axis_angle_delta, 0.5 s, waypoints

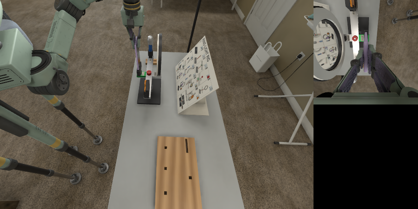R 628 48 1079, 0 0 -100, -90 43 0, 8. Base. Camera 473 -536 1475, 23 49 -84, 92 -40 2

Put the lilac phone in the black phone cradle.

position: 0.0 0.0 -1.3; gripper: 0.0
base: 0.0 0.0 0.0
